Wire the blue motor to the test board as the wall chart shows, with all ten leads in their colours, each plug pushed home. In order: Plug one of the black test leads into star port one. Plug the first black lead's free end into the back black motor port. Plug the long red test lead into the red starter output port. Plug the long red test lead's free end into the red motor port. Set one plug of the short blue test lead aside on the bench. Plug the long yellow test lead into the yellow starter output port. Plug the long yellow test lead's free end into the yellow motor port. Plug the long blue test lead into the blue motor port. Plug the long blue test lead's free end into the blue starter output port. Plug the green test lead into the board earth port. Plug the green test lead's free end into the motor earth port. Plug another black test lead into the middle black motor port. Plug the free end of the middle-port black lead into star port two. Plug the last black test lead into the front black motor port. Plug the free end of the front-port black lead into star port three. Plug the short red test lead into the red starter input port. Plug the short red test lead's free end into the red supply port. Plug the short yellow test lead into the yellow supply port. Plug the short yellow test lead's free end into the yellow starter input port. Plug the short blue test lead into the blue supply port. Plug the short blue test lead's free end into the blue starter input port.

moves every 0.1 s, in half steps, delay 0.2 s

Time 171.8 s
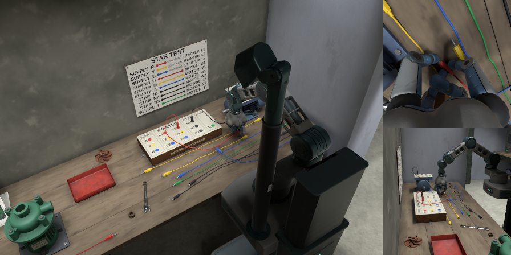C541 R540804580506600505427507432000t500462660i516500659m500477598r489500654e566695529

Ri496500497
Rt500500499i498500497r507500497
Ri498500497
Ri497500497
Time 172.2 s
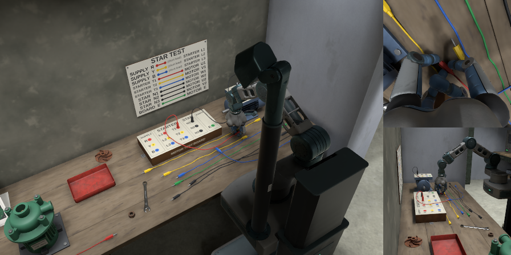C541 R539804580506600505427507432000t500463659i516500658m500477598r489500654e566695529

Ri495500498
Ri493500499r508500499
Rt500500501i492500499r515500490
Ri493500500
Rt500501502i492500500
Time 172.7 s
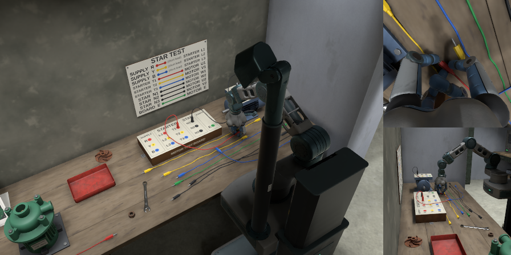C541 R539804580505600505427508432000t500463658i517500657m500477598r490500654e566695529

Ri491500498
Rt500501500i489500496r512500492
Ri489500495
hold
